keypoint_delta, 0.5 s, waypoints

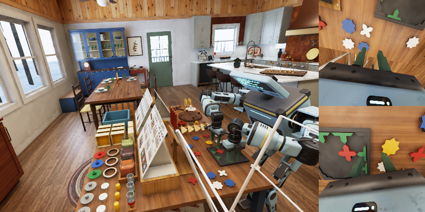R 382 710 1081, 0 100 1, -41 0 91, 52. L 376 632 774, 0 100 -1, 98 0 18, 34. Base. Camera 763, -2 35 94, 100 6 0

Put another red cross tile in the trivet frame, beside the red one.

R481500623441501501563500500 L500500500 B500500500
